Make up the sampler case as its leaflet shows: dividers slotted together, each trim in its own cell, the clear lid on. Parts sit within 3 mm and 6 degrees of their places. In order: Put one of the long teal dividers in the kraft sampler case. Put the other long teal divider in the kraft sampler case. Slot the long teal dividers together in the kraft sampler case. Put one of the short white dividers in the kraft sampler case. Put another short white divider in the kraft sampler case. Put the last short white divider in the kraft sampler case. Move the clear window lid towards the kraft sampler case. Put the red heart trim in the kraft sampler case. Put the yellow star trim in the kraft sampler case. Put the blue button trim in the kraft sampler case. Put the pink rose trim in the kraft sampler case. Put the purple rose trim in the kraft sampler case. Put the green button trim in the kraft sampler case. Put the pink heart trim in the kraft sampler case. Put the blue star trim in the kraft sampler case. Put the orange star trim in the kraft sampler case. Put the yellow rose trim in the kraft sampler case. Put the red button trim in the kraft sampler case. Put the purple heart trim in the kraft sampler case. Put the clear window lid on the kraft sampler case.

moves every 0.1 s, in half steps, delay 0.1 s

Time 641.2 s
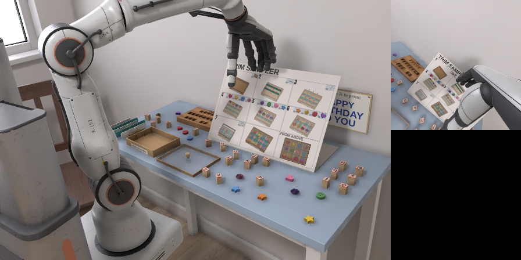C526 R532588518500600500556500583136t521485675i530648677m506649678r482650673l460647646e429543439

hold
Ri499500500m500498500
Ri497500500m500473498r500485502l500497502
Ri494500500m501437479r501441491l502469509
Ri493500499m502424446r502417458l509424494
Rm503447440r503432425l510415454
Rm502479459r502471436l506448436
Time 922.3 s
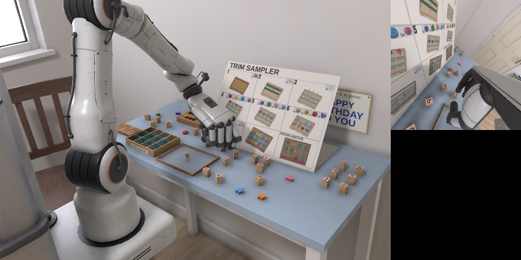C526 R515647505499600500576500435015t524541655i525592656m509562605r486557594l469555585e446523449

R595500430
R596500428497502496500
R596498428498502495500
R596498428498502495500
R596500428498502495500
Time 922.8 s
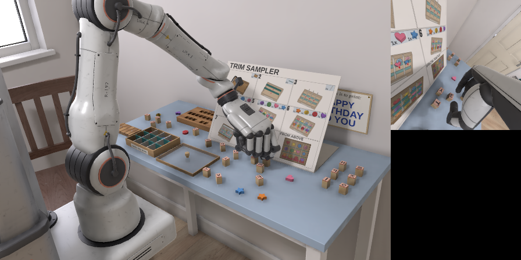C526 R541647486500600499575499434015t524541655i525592656m509562605r486557594l469555585e452524446

R592504431
R575520442498500495500
R556534457
R534538475
R515532488
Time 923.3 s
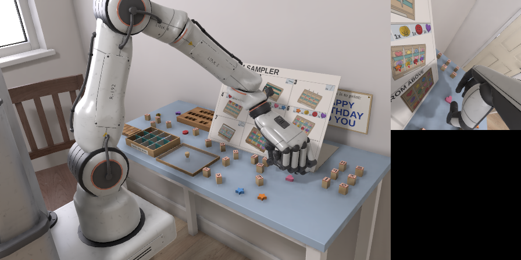C526 R559653472501600499575498434015t525541655i525592656m509562605r486557594l469555585e462526447

R505518496
hold
R500498500
hold
hold
R495500506
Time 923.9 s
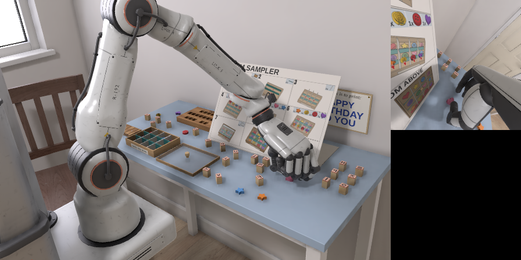C526 R560656472503600498575497434015t524541655i525592656m509562605r486557594l469555585e464527448

R493502510498498499500
R495508506
R497514501
R498514499
R498510499
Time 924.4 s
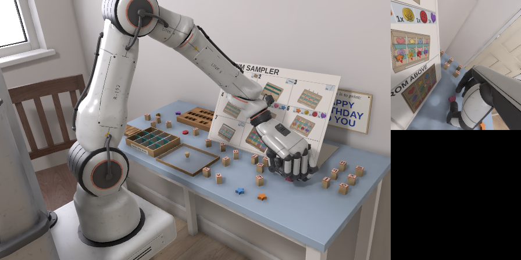C526 R559658473503600497575496434015t524541655i525592656m509562605r486557594l469555585e465528449

R498506499
R498504499
R500502500
hold
hold
R498494499t500502500i500497500
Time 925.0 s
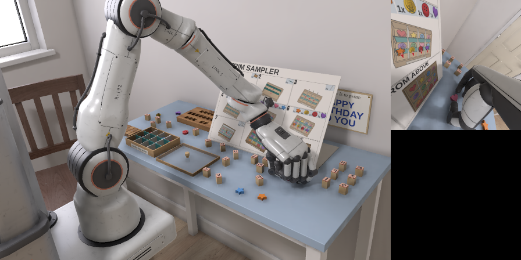C526 R559660473503600497575496434015t524541655i525592656m509562605r486557594l469555585e465528450

R498488499t500505500i500495500
hold
Ri500495500
Rt500502500i501495500
Rt500502500i501495500
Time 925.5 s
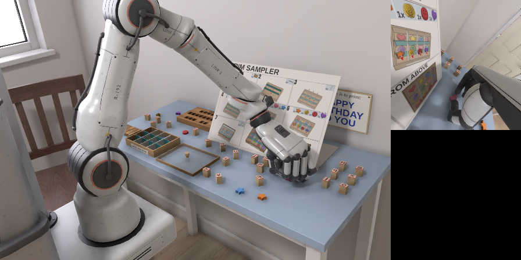C526 R559658473503600497575496434007t524546655i525586657m509562605r486557594l469555585e465528449

Rt500503500i501495500
Rt500503500i500495500
Rt500500499i500499499
R498498499t501502498i501497498m500500498r500500498l501500498
R498496499t501503498m500500496r500500496l501501496
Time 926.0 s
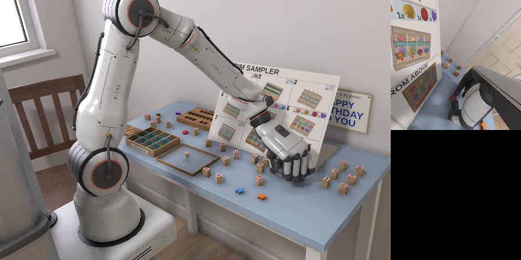C526 R559658473503600497575496434004t524547654i526583657m509562604r486557593l470555584e464528449

R500492500t500504499i500496499m500500495r500500496
R501486498t500505498i500495498m500500495r500500496l501501496
R499478497t500504499i500496499m500500496r500500496l501501497
R498470499t501503499i501497499m500500496r500500496l500501497
R497466501m500501497r499501497l500501498
